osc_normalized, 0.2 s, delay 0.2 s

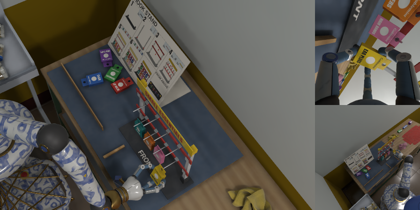R 515 -447 100, 96 2 -29, 29 0 96, 57, tips 0 -36 146, 33 19 146, -31 18 147. Base. Camera 151 -872 1674, 30 38 -87, 84 -54 5

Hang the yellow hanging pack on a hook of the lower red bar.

[0.078, 0.001, -0.006, 0.000, 0.000, 0.000, 0.40, 0.000, 0.000, 0.000, 0.000, 0.000, 0.000, 0.000, 0.000, 0.000, 0.000, 0.000, 0.000]
